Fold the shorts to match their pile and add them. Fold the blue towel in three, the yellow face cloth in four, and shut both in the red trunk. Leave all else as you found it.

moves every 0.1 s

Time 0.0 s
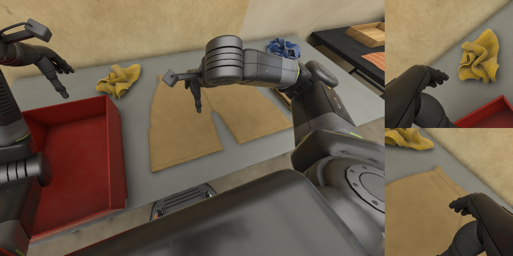C561 R504587330500600500467500594096t515488623i521606624m504606625r487607622l472604602e586563324 L403576332500600500533500406096t515512623i521394624m504394625r487393622l472396602e397588263 E481555

R500499499 L500499499
E509499
E532497
E564494
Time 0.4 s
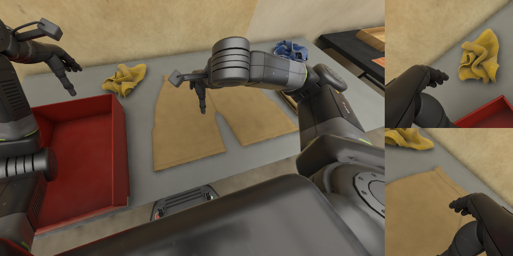C561 R511587329500600500473500596096t515488623i521606624m504606625r487607622l472604602e592563318 L410576338500600500527500404096t515512623i521394624m504394625r487393622l472396602e400588270 E485554

E598490
E624487
E639486
E640486
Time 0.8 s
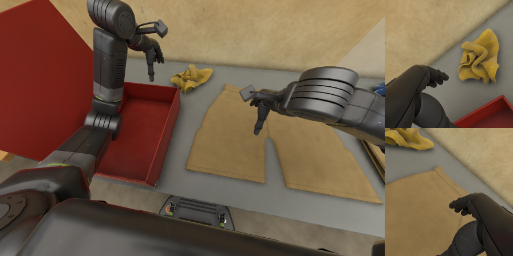C558 R557588311500600500524500597096t515488623i521606624m504606625r487607622l472604602e622564261 L473577368500600500476500403096t515512623i521394624m504394625r487393622l472396602e431589314 E515551

E627488
E601490
E566493
hold
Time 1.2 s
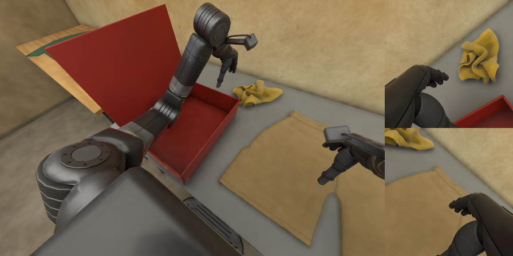C554 R584589281500600500561500579096t515488623i521606624m504606625r487607622l472604602e624565209 L531578367500600500439500421096t515512623i521394624m504394625r487393622l472396602e470591334 E538549

hold
hold
hold
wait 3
E491500
